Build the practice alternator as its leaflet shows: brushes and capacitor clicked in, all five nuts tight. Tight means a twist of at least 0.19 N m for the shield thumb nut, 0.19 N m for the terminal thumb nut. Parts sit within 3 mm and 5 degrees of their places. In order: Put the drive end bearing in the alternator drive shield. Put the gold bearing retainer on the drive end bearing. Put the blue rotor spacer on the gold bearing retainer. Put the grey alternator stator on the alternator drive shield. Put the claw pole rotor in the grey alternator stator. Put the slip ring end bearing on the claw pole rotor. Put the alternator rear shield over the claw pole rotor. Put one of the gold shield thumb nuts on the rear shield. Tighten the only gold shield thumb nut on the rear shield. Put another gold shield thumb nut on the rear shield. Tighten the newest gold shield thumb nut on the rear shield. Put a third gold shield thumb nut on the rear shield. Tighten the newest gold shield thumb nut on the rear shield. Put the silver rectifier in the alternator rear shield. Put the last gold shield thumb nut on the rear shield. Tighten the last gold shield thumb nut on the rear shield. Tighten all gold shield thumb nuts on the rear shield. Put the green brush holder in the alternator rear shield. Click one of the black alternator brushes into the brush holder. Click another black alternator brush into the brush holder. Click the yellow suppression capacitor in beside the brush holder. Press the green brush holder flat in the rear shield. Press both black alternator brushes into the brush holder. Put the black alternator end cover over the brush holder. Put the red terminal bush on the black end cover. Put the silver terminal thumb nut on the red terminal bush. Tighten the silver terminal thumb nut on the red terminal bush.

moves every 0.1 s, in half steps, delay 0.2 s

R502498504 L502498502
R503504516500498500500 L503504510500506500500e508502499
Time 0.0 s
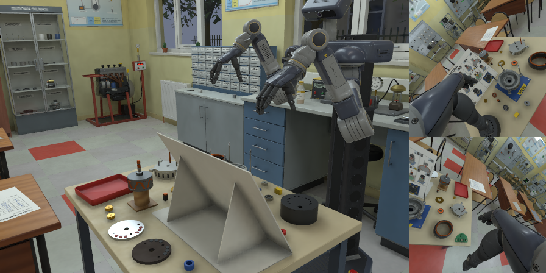C516 R521544607500600500402500478096t515488623i521606624m504606625r487607622l472604602e582559613 L555557515500600500598500522096t515512623i521394624m504394625r487393622l472396602e618571510

R505514539500494500500e506510501 L504514522500514500500e520506498
R507526563500488500500e512512499 L505526537500526500500e532512499
R509534583500484500500e510510499 L508536551500536500500e542514500
R510540597500482500500e506504499 L511546561500544500500e550516500
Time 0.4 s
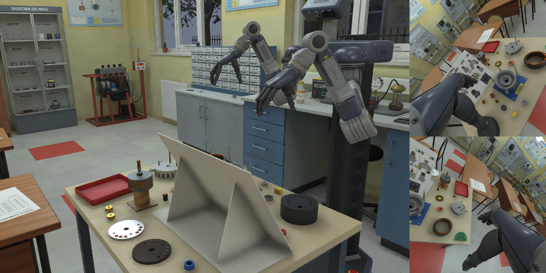C516 R522546612500600500403500475096t515488623i521606624m504606625r487607622l472604602e582560613 L555559518500600500599500515096t515512623i521394624m504394625r487393622l472396602e620571510

R511542601500482500500e500494498 L510554571500552502500e554514503
R511542601500480500500e492482499 L510556573500556502500e548514504
R509540601500480500500e482472500 L510556571500554500500e525524510
R509542603502480500500e472460504 L509552563502546500500e504534518
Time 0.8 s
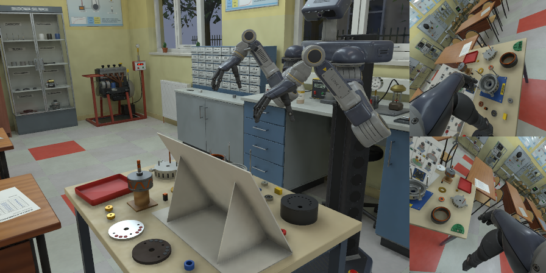C516 R524555632500600500408500462096t515488623i521606624m504606625r487607622l472604602e584561613 L557570532500600500598500479096t515512623i521394624m504394625r487393622l472396602e630574510

R509542603502480500500e461452509 L505546553502538500500
R509542601502480500500e450444518 L505540535500526500500
R509540601502480500500e439436529 L504538518500512500500
R511540601502482500500e432436540 L503526506
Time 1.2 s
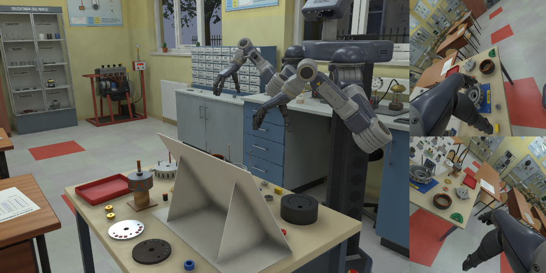C516 R526566657500600499415500447096t515488623i521606624m504606625r487607622l472604602e575549615 L558582544500600500585500448096t515512623i521394624m504394625r487393622l472396602e634582514

R511542601502482500500e425442558 L502510502
R509542601502480500500e421446571
R509542601500480500500e423450582
R510540595500482500500e432454588
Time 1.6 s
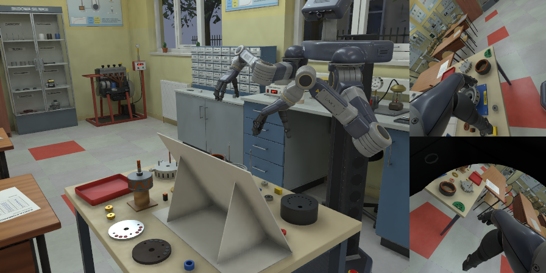C516 R528574676500600500422500437096t515488623i521606624m504606625r487607622l472604602e563539623 L559586545500600500585500447096t515512623i521394624m504394625r487393622l472396602e635585516

R508540587502484500500e446460586
R507538563502488502500e466466565
R505540533502492502500e485476537
R503530510e497486514
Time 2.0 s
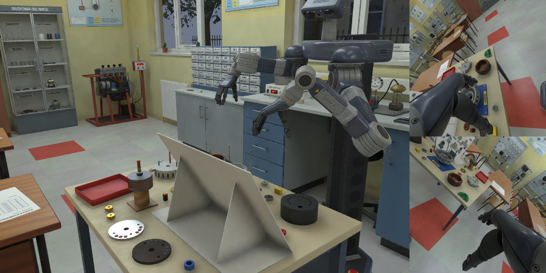C516 R529584696500600499432499427096t515488623i521606624m504606625r487607622l472604602e546527645 L558586545500600500585500447096t515512623i521394624m504394625r487393622l472396602e635585516

R502512502
hold
hold
R502500502
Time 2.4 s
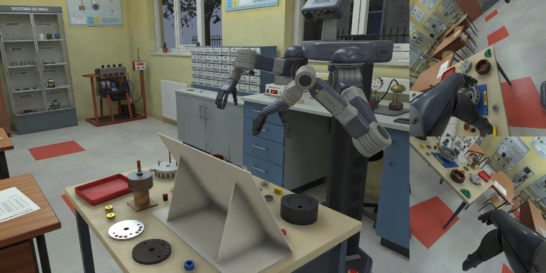C516 R529588697500600500433500426096t515488623i521606624m504606625r487607622l472604602e546525647 L559586545500600500585500447096t515512623i521394624m504394625r487393622l472396602e635585516

hold
hold
R504500504 L504498502
hold
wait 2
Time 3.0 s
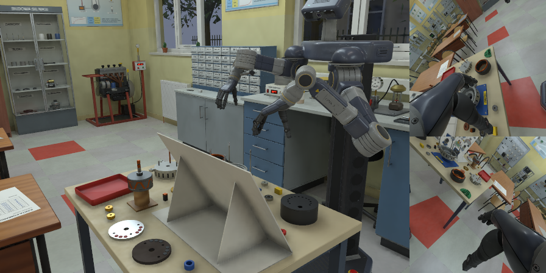C516 R530588698500600500433500426096t515488623i521606624m504606625r487607622l472604602e546525647 L559585545500600500585500447096t515512623i521394624m504394625r487393622l472396602e635585516

Lm500502500
Li498500500m500519499r500511501l500502501
Li496500500m500544485r500542494l502524507
Li495500500m502554462r502563467l506554496
Lm502540457r503550448l507560468
Li498500500m502517470l505537455
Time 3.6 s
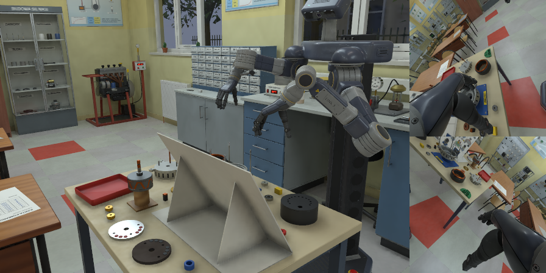C516 R530588698500600500433500426096t515488623i521606624m504606625r487607622l472604602e546525647 L559585545500600500585500447085t515512623i518395624m504429617r487424620l473412608e635585516

Ll501510466
Lm500501494l500500486
Lm500500495r500499495l500499494
R502494500 L502494502
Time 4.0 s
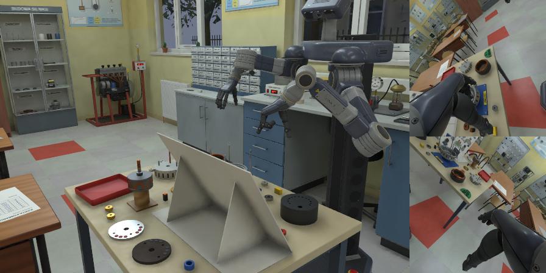C516 R530588698500600500433500426096t515488623i521606624m504606625r487607622l472604602e546525647 L559585545500600500585500447071t515512623i515395624m506457578r490461571l478462564e635585516

R502484500e500486500 L502484502e498484500
R502470502e500470500 L502470502e500470502
R502458502e500460500 L502458502e498458500
R502448502e502456498 L502448502e494452495
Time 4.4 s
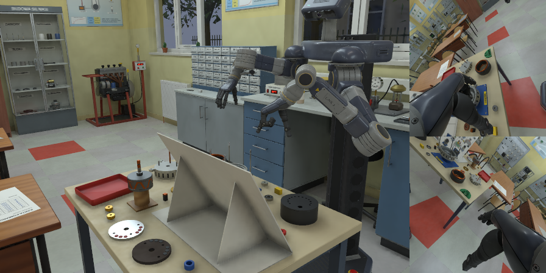C516 R530586697500600500433500426096t515488623i521606624m504606625r487607622l472604602e546522647 L559583545500600500585500447072t515512623i515394624m506457574r490460566l479461560e635581516

R502452502e500456500 L502450502e494454497
R502456500e500458500 L502454502e498456500
R502456502e500458500 L502456502e498456500
R502456502e500458500 L502456502e498458500
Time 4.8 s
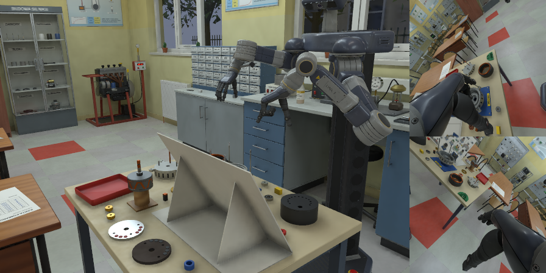C516 R530576698500600500433500426096t515488623i521606624m504606625r487607622l472604602e546512647 L559573545500600500585500447072t515512623i515394624m506457574r490460566l479461560e634571515

R502458502e500458500 L502456502e498458500
R502458500e500458500 L502458500e500458500
R502458500e500458500 L504458500e500458500
R502458502e500460500 L504458502e498458500
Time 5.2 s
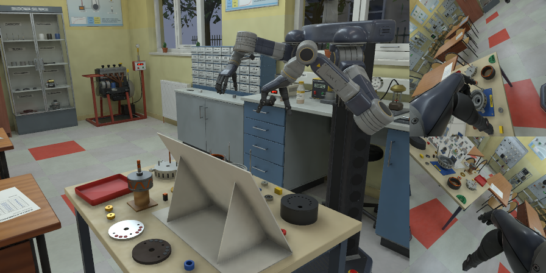C516 R530566698500600500433500426096t515488623i521606624m504606625r487607622l472604602e546503647 L559563545500600500585500447072t515512623i515394624m506457574r490460566l479461560e634562515

R502464502e500462500 L502462502e500462502
R502476502e498470502 L502474502e503470506
Re498486500
hold
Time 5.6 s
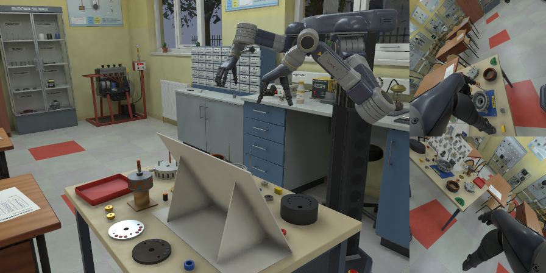C516 R530558697500600500433500426096t515488623i521606624m504606625r487607622l472604602e546495647 L559555545500600500585500447072t515512623i515394624m506457574r490460566l479461560e635554516

hold
hold
hold
L502498502 B501500501
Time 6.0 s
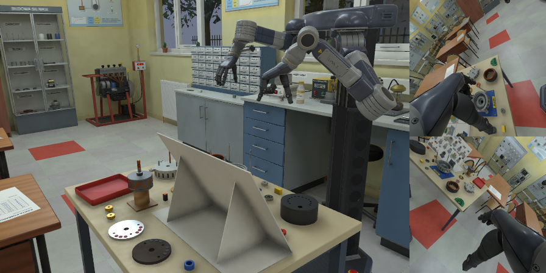C516 R530557698500600500433500426096t515488623i521606624m504606625r487607622l472604602e545495647 L559555545500600500585500447072t515512623i515394624m506457574r490460566l479461560e635554516

B504499507
B510497519
B518494532
B525492544
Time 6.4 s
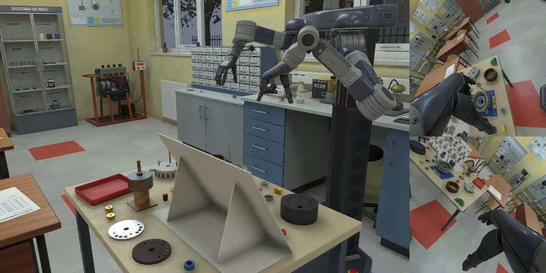C516 R528557696499600500434500425096t515488623i521606624m504606625r487607622l472604602e543495645 L559554544500600500585500448072t515512623i515394624m506457574r490460566l479461560e636554516

B530491554
B535491562
B539490569
B541490574
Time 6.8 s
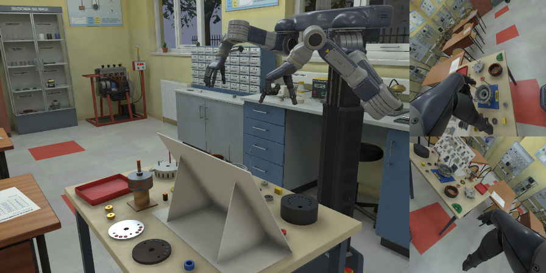C516 R511557683500600500443500418096t515488623i521606624m504606625r487607622l472604602e533495634 L560554536500600500591500459072t515512623i515394624m506457574r490460566l479461560e639554517

B542489576
B542489575
B541489573
B538490568
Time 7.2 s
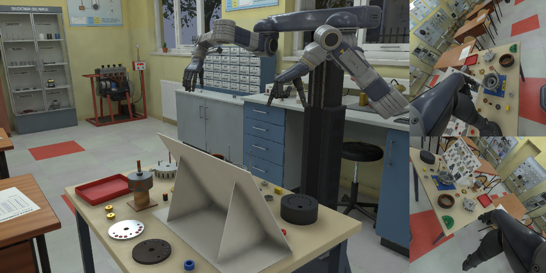C516 R482557648500600500465500406096t515488623i521606624m504606625r487607622l472604602e514495604 L566555518500600500598500482072t515512623i515394624m506457574r490460566l479461560e649554520

R504498502 B534491561
B529492553
B524493543
B517495531
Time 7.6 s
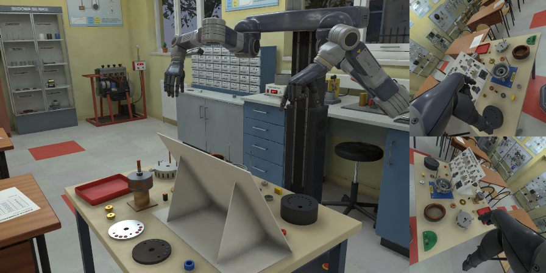C516 R467558620500600500483500402096t515488623i521606624m504606625r487607622l472604602e508495585 L573555506500600500600500500072t515512623i515394624m506457574r490460566l479461560e653554522

B510497518
hold
hold
hold
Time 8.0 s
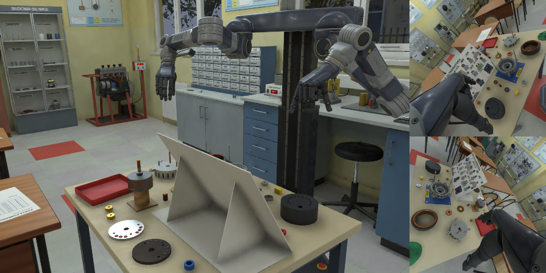C516 R461557602500600500493500400096t515488623i521606624m504606625r487607622l472604602e505494572 L578555500500600500599500510072t515512623i515394624m506457574r490460566l479461560e656554524

hold
hold
L479508510500496500500t500498500i500501500
L460516527502490502500t500490502i500509502
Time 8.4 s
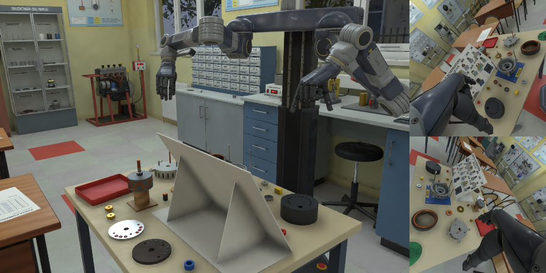C516 R462557603500600500492500400096t515488623i521606624m504606625r487607622l472604602e505494573 L578554501500600500599500510072t515512623i515394624m506457574r490460566l479461560e656554524

L440524541504484504500t500487501i500512501
L425530550504480504500t500486501i500515501
L415532553504478504500t500489500i500512500
L413534553503478506500t500489500i500512500e449520490
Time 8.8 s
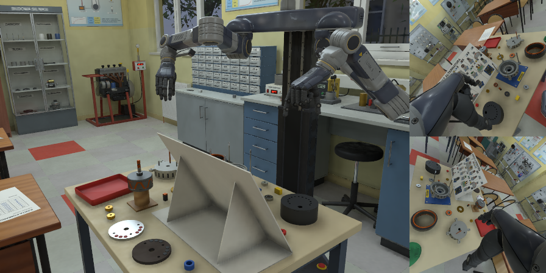C516 R461557603500600500492500400096t515488623i521606624m504606625r487607622l472604602e505495573 L568559506498600502598501519055t515501625i515406625m506457574r490460566l479461560e650558524

L413536553503478506500t500488500i500512500e447520491
L413536553504478504500t500489500i500512500
L413534553504478504500t500490500i500506500
L415534553505478506500t500492500i500505500
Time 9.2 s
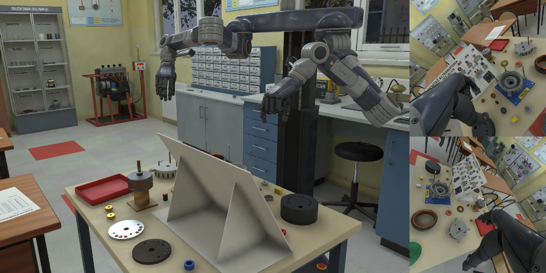C516 R461557603500600500492500400096t515488623i521606624m504606625r487607622l472604602e505494573 L549567518495600505594503535032t515487625i515422625m506457574r490460566l479461560e637563521

L415534553505478506500t500498499i500506499l500500499
L413536553506478505500t501488497i502518496m500500498r500500498l500500498e418510499
L413536553506476505500t500497499i500504499m500499500r500500499l501500500e416504501
L415536553506476505500t501488498i501508498m500500498r500500498l501500499e415504509
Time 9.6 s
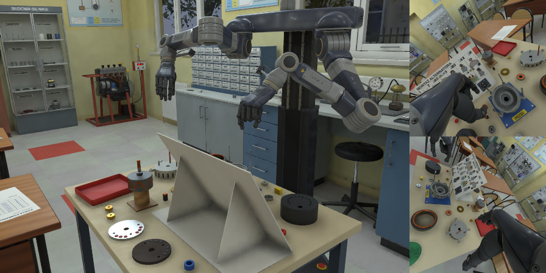C516 R461557603500600500492500400096t515488623i521606624m504606625r487607622l472604602e505495573 L530574529490599508586504550020t515478624i516430625m506457574r490460566l478461559e620566521

L415536553506478505500t499505501i498491502m500500502r500500501l500500501e414502517
L415536551506478505500e414498521
L415536551508478503500e416494525
L415540549508478503500t500503501e417492529
